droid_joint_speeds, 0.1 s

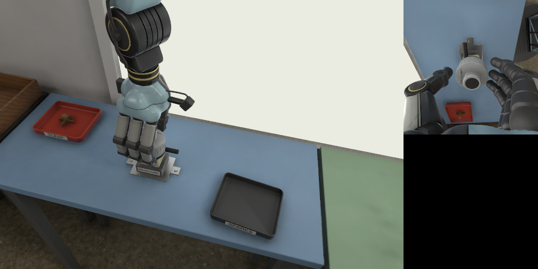R joints 18 65 -5 118 117 6 71, 515 -189 103, 0 1 -100, -89 46 0, 83, tips 0 -53 176, 30 51 178, 0 53 178, -30 52 178. Torso joints 849. Camera 39 -234 605, 69 -11 -72, -11 -99 5

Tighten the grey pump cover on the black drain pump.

[-0.58, 0.09, -0.57, 0.03, -0.24, 0.49, -1.47, 0.46, 0.000, 0.000, 0.000, 0.000, 0.000, 0.000, 0.000, 0.000, 0.000, 0.000, 0.000, 0.000, 0.005]
